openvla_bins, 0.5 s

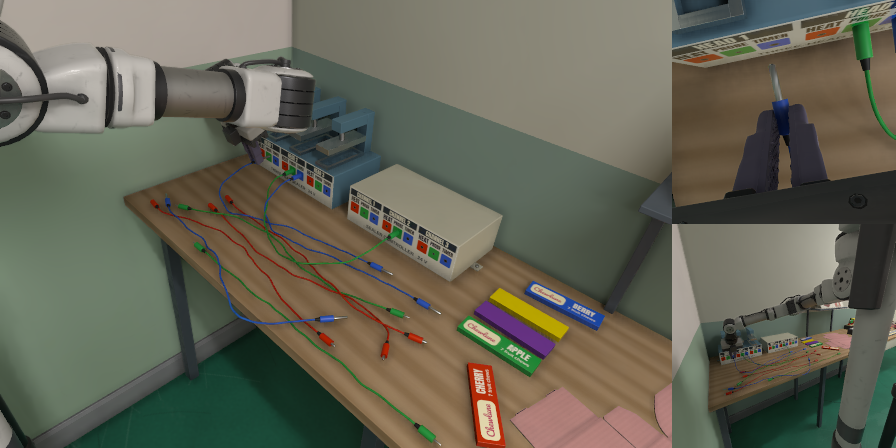R -195 -163 1172, 18 63 76, 72 44 -53, 10. Base. Camera 631, 6 -81 -58

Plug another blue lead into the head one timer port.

134 137 139 128 132 131 0 128 128 128
